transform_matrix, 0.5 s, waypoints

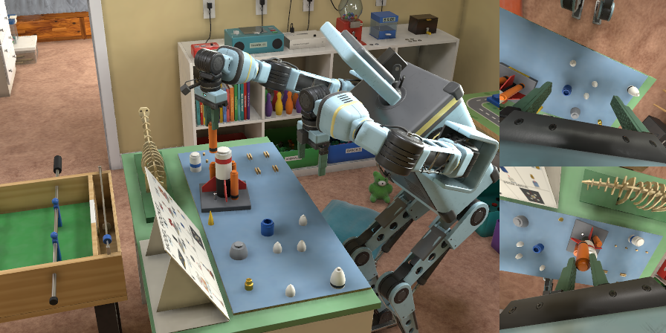R 664 -234 314, 0 0 -100, 26 -97 0, 25. L 455 45 261, 0 0 -100, 0 100 0, 110. Base. Camera 1272 1357 1096, -37 -79 -48, -91 42 0
right matrix: 0.966 0.259 0.003 0.664 0.259 -0.966 0.005 -0.234 0.004 -0.004 -1.000 0.314; gripper: 0.025
left matrix: -1.000 0.000 0.000 0.455 0.000 1.000 -0.001 0.045 0.000 -0.001 -1.000 0.261; gripper: 0.110
base: 0.000 0.000 0.000

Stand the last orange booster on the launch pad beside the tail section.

right matrix: 0.964 0.268 0.003 0.665 0.268 -0.964 0.005 -0.231 0.004 -0.004 -1.000 0.183; gripper: 0.000
